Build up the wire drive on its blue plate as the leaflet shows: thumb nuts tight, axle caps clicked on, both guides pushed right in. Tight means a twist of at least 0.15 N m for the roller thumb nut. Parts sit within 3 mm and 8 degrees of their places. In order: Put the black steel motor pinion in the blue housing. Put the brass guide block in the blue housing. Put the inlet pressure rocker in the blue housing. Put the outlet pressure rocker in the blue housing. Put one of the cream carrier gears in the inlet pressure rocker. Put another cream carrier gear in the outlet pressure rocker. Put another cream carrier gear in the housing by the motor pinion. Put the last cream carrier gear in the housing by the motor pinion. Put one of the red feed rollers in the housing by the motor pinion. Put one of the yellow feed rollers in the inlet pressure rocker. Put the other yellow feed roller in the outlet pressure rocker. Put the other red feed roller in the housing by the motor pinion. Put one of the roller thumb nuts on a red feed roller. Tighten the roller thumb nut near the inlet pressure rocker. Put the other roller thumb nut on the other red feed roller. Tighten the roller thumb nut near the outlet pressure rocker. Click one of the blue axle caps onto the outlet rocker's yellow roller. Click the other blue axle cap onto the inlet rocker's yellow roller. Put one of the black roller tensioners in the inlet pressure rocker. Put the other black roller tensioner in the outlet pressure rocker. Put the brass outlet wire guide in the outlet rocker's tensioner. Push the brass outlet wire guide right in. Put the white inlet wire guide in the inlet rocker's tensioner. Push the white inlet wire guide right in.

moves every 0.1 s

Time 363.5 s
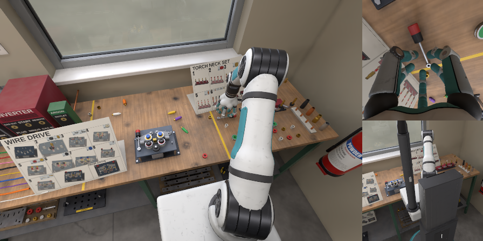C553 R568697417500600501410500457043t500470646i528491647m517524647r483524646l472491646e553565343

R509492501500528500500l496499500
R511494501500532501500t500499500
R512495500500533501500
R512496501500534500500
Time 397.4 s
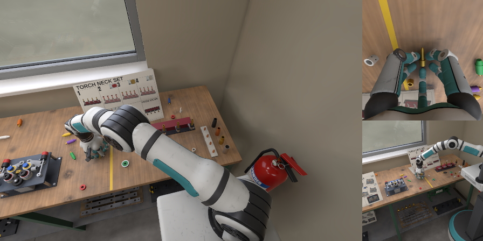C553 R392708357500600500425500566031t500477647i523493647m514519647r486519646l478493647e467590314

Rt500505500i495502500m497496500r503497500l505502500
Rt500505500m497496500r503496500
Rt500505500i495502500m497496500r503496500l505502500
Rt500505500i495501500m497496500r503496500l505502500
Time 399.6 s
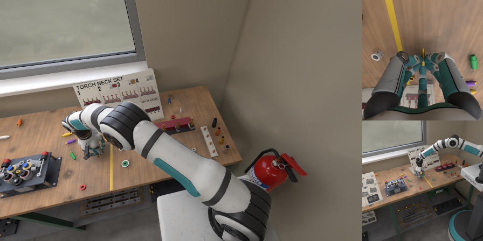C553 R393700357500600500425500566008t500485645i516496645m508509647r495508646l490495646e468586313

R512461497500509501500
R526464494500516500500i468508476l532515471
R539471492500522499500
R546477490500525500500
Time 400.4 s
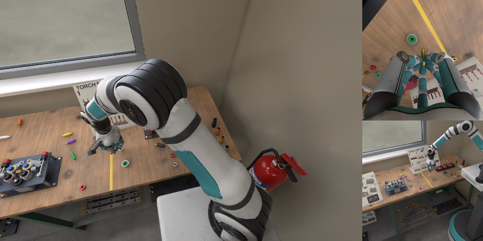C553 R426679350499600501480499598008t500485644i516495645m508509647r495508646l490496646e489552306

R537487492499519500500m475472470l532516471
R521492495499511499500
R507497498
hold
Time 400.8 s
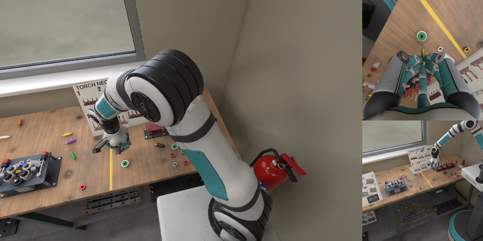C553 R433676348500600500494500600008t500485644i515495645m508509647r495508646l490496646e495546304

hold
hold
B500504500
B500512500
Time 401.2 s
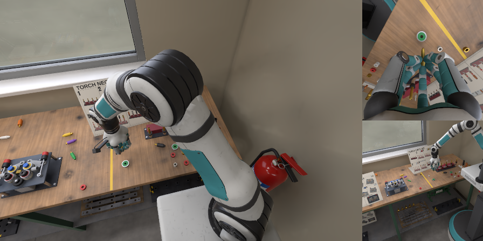C553 R433676348500600500494500600008t500485644i515495645m508509647r495508646l490496646e495546303

B500521500
Ri468507476m475473470r519474473l532517471 B500528501
B501535501
B501542501
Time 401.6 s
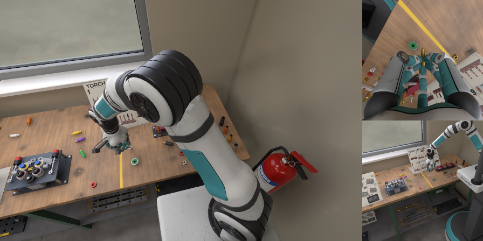C553 R432676348500600500494500600008t500485644i515495645m508509647r495508646l490496646e497547304

B500547500
B500551500
B500555501
B501557502
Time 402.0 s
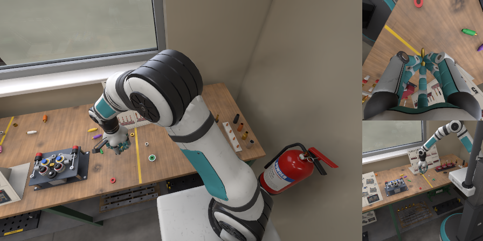C553 R432676348500600500494500600008t500485644i515495645m508509647r495508646l490496646e495546304

B501557501
B501556501
Rm474473469l532517470 B500555501
B500552501
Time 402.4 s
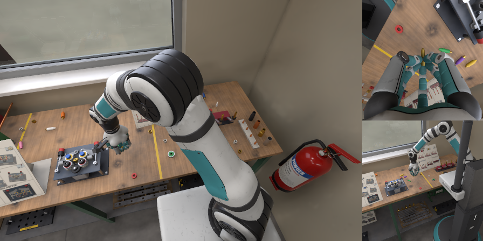C553 R433676348500600500494500600008t500485644i515495645m508509647r495508646l490496646e499546304

B500548500
B500542501
B500536501
B501529500
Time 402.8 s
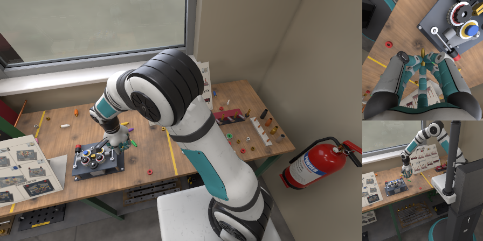C553 R433676348500600500494500600008t500485644i515495645m508509647r495508646l490496646e496546304

B501522500
B500513500
B500505500
hold
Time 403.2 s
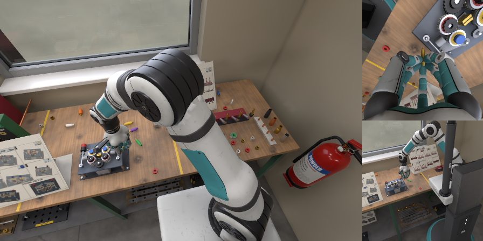C553 R434676348500600500494500600008t500485644i515495645m508509647r495508646l490496646e496546304

hold
hold
hold
R500501499500509499500
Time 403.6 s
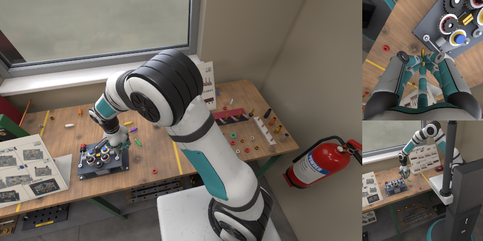C553 R433677348500600500496500600008t500485644i515495645m508509647r495508646l490496646e495546304

R500502500501519498500t501520486m473473468r519473472l532518470
R499503500502525498500
R498504500502529498500
R498505499502530498500
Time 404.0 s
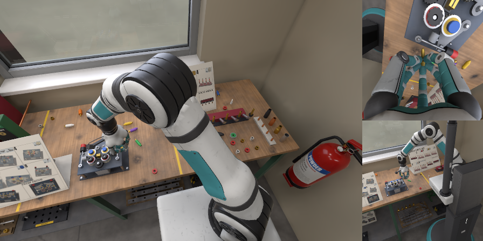C553 R432679349504600501535498593008t500485644i515495645m508509647r495508646l490496646e493548304

R499505499502529497500
R499504499502526498500
R499503500502522499500
R500501500502512499500
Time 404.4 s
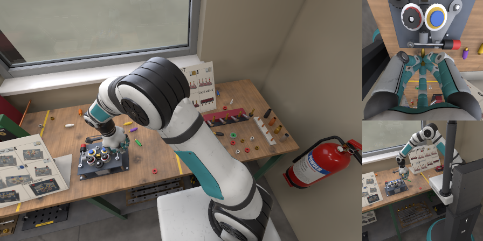C553 R431681349508600502566494575008t500485644i515495645m508509647r495508646l490496646e490551305

R501499499
R501498499500500500500
hold
R502500499
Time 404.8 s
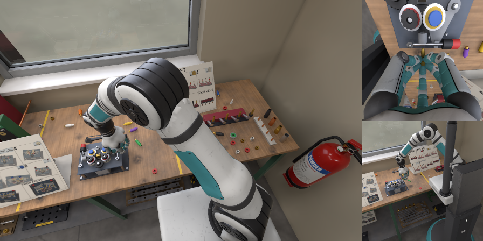C553 R431681349508600502567493574008t500485644i515495645m508509647r495508646l490496646e490551305

R502504499
R501508499500501500500
R501510500
R501509500t501520488r520473472l532519470
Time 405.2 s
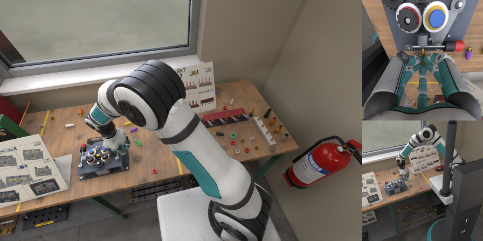C553 R431685349509600502567493574008t500485644i515495645m508509647r495508646l490496646e489552306

R501504499
hold
R502499499
hold
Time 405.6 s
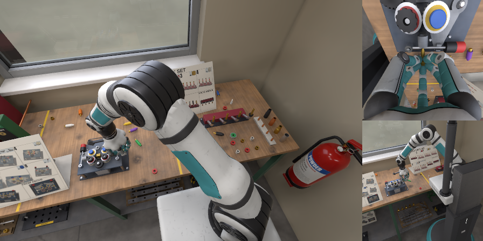C553 R431686349508600502567493574008t500485645i515495645m508509647r495508646l489497647e488553306

Rt500520486i470506477m473473468l532519469
hold
hold
Rr519473472
R499499499
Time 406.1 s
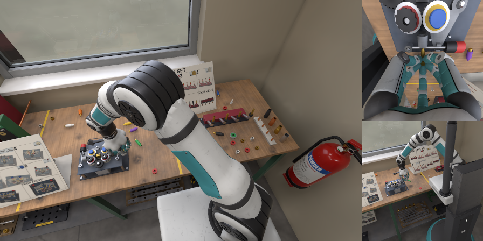C553 R431686349508600502567493574008t500486645i515495645m508510647r495508646l489497647e488553306

R497499499
R497499499
R497498498
R497498498
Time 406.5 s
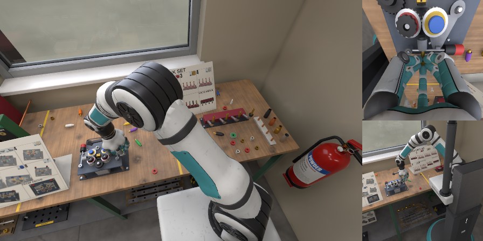C553 R429686348508600502567493574008t500486645i515495645m508510647r495509646l489497647e487554306

R498499498
R496499499500500501500
R495499498
R501499499500500500500t500518488i472506479m473472467l533517469
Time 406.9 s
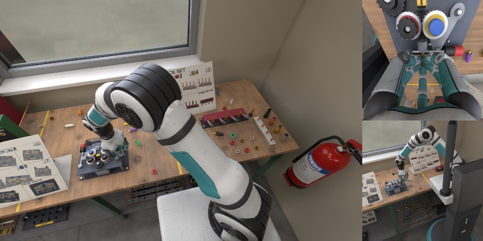C553 R428686348509600501567493574009t500487644i513496644m507511647r494510647l489498647e486554306

hold
Rr521470468
hold
hold
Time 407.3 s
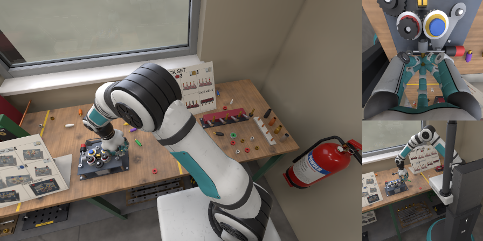C553 R429686348509600501567493574009t500487644i513496644m507511647r494509647l489498647e487554306

hold
R505498501500500501500t500517489i473506481r521470469
R509498501
R508499501r522470468
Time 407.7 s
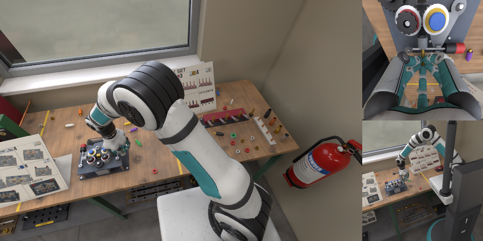C553 R431686349508600501567494574009t500487644i514496645m507511647r494509647l489498647e488553306

R504499500
hold
hold
R501499499501499500500
R500498499501497500500t500517489i474507480m473472466r522469467
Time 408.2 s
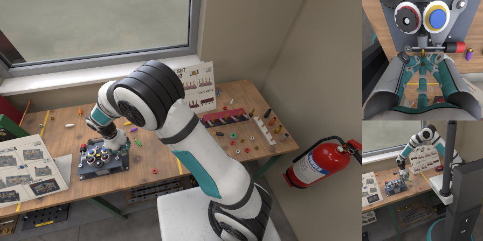C553 R431686349508600502566493574008t500487644i514496645m507510647r494509647l489498647e488553306

R499498499500497501500
R498498499
R497499499500500500500
R497499498
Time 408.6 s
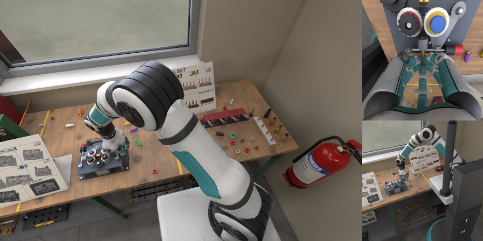C553 R430685349508600502565493576008t500487644i514496645m507510647r494509647l489497647e488553306

R497499498
R497499498t500516489i474507481r522470467l533518468
R497499498m473471466r521471469
R495499498i475507482r521471470
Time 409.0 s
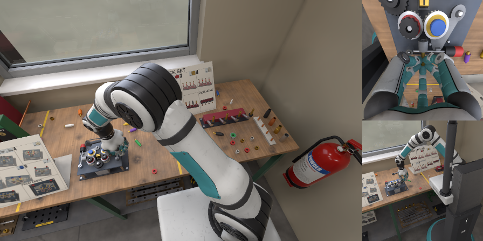C553 R428686348508600502565493576009t500487644i514496645m506511647r494509647l489498647e486554306

R501499500
hold
Rt499515490r523469465
Rt499515490r522470467
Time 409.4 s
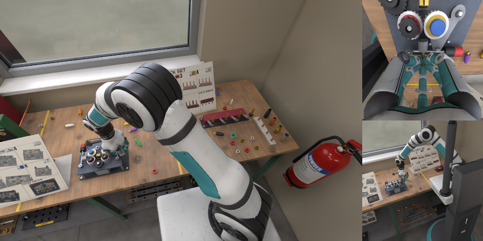C553 R429686348508600502565493576009t500487644i514497645m506511647r494509647l489498647e487554306

hold
hold
R504498500
R508498500
R507499500t499515491i476507483m473471465r523469466
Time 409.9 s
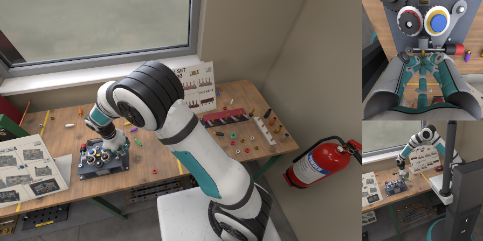C553 R431685349508600502565493576008t500487644i514496645m507511647r494509647l489498647e488553306

hold
hold
hold
R501498499500500499500
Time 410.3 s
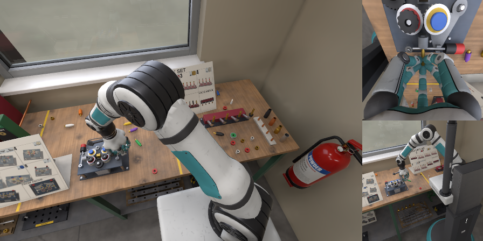C553 R431686349508600502565493576008t500486644i514496645m507510647r494509647l489498646e488553306

R501498499501500497500t499515490r523469465
R500498499501500496500
R498499499
R497499498t500515489i474509478m482477476r517476475l531508474
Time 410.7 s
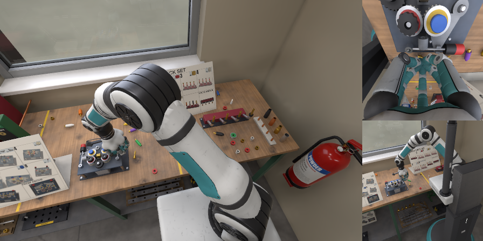C553 R430685349512599503565490575000t500490642i510496643m504504643r496505644l493498644e486554306

R497499498m482477476
R498499498t500495505i503500504m501503504r499502503l499500502
R499499499t500497504i502501503m500502503r501500503l503502503
Rt500499503i500502502m498500504r503497503l505503503
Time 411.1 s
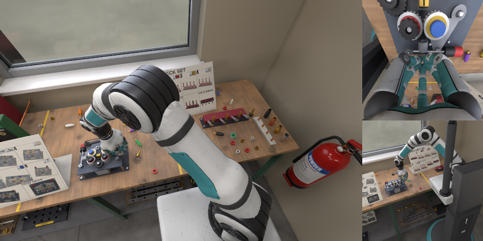C553 R429685348512599503565490575007t500486646i513495647m507507647r494508649l490496650e486555306

Rt500504500i495503500m495496502
Rt500505500r504494499
R503495500500501500500t500501499i499501499m498499498r501498498l501501497
R508486501500504501500t500496499i504500499m505509498r494507498l490498498
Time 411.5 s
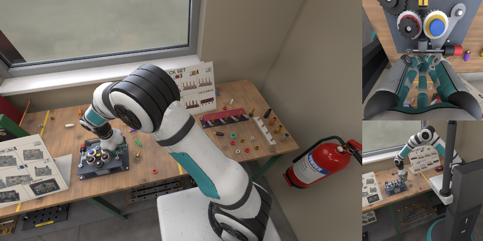C553 R429684348512599503566490575006t500487647i512495648m506507651r494509651l491496651e486554306

R517478503501508502500t500493499i507499498m507511497r493509497l488497497
R532476507502516502500t500491500i509498499m507511497r493510497l488497497
R544479511502522503500t500493500i508497500r495507498l492497498
R549483512501524504500
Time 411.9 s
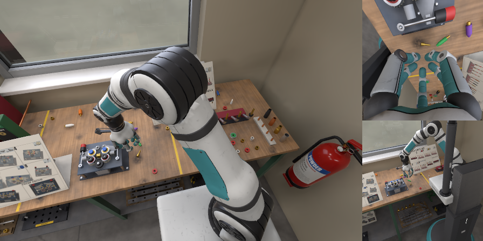C553 R441676352509600503581491558027t500478647i520494646m513517647r487517647l480494647e497545304

R551486512501525503500t500498500
R551488512501525503500i501500500
R551489512500524503500
R551489512500524503500
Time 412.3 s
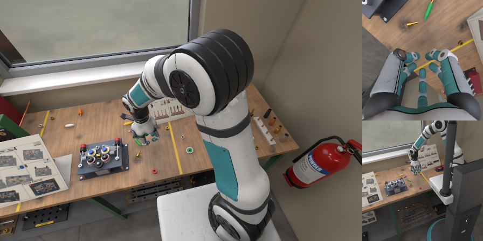C553 R466670358503600501598497519031t500477647i522493646m514519647r486519647l478493647e512538302

R550489513500524502500
R546490511500522502500
R536493508500517502500
R519496504500509500500
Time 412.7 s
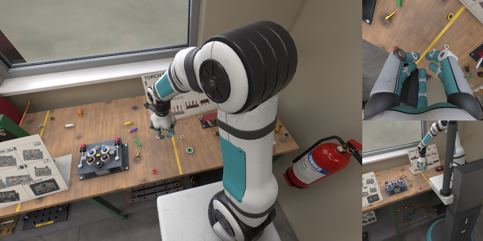C553 R483667362499600500599501490031t500477647i522493646m514519647r486519647l478493647e522534299

hold
hold
R501499499500500500500
R502499499
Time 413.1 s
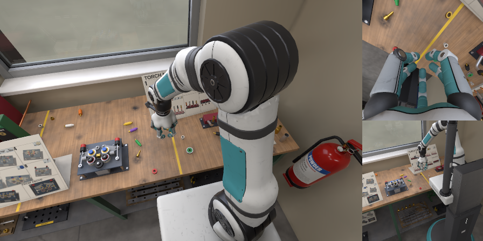C553 R483666362500600500599500489031t500477647i522493646m514519647r486519647l478493647e522534299

hold
hold
hold
B500502500
B500508500
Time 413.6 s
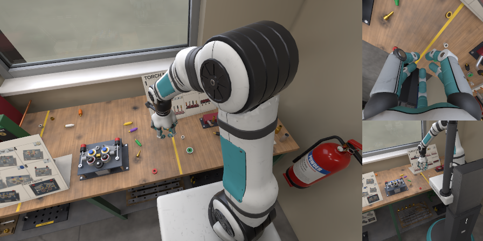C553 R483666362500600500599500489031t500477647i522493646m514519647r486519647l478493647e522534299

B499516500
B498524500
B498531500
B498538500
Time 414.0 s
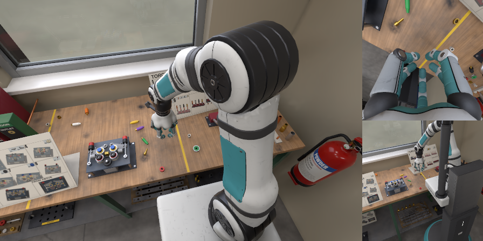C553 R483666362500600500599500489031t500477647i522493646m514519647r486519647l478493647e524534300

B498543501
B498548501
B498552500
B497556500
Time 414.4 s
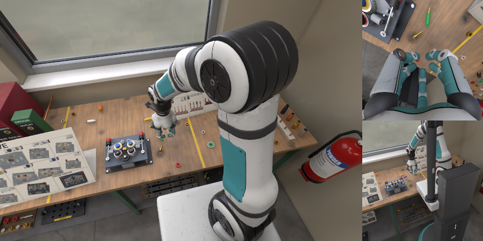C553 R483667362500600500599500489031t500477647i522493646m514519647r486519647l478493647e525534300

B497558500
B497559500
B497559501
B497559501
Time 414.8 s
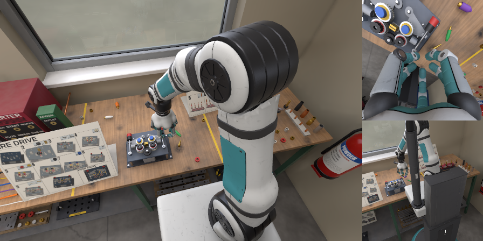C553 R483666362500600500599500489031t500477647i522493646m514519647r486519647l478493647e526534300

B497557500
B497554500
B497551501
B498546501
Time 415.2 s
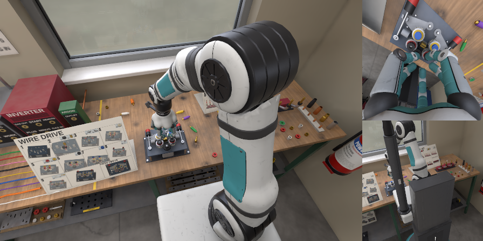C553 R484666362500600500599500489031t500477647i522493646m514519647r486519647l478493647e525534300

B498541500
B498535500
B499528500
B499521500
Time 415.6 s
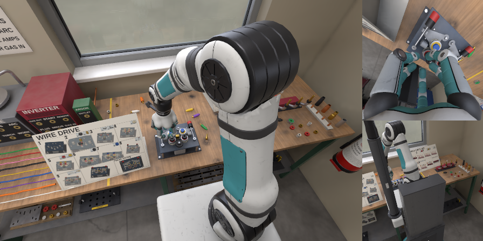C553 R484666363500600500599500489031t500477647i522493646m514519647r486519647l478493647e523533300

B499514500
B500506500
hold
hold
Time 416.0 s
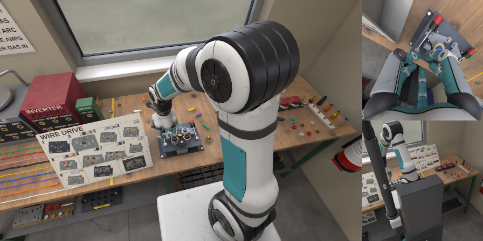C553 R484666362500600500599500489031t500477647i522493646m514519647r486519647l478493647e523534299

hold
hold
hold
hold
hold
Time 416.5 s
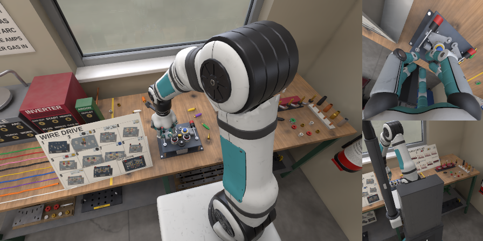C553 R483666362500600500599500489031t500477647i522493646m514519647r486519647l478493647e522534299

R513502503500505500500
R527506506500511500500
R539510509500516500500
R546512512500519500500
